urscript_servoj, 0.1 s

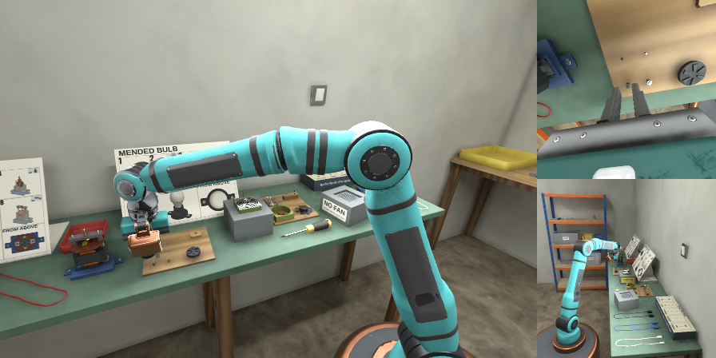R joints -37 20 86 0 73 -122, 692 483 47, 1 1 -100, -35 -94 -1, 20. Camera 63 644 521, 66 -65 -39, -69 -72 2
servoj([-0.6523, 0.3543, 1.4941, 0.0014, 1.2774, -2.1282])
rq_move(208)

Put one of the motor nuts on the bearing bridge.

servoj([-0.6527, 0.3581, 1.4943, 0.0007, 1.2918, -2.1397])
